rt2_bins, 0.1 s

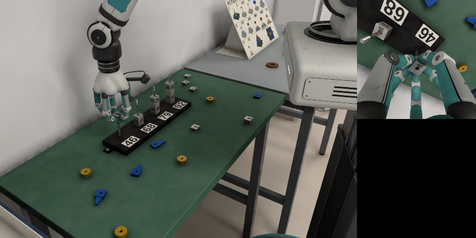R 619 -4 99, 0 0 -100, 65 76 0, 19, tips 0 -19 146, 19 -7 148, 10 14 146, -10 12 146, -15 -4 146. Base. Camera 240 763 599, 20 -83 -53, -97 -22 -2

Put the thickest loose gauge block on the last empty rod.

0 128 128 125 128 128 128 248 128 128 128 128 128 128 128 128 128 128 128 128 128 128 128 128 128 128
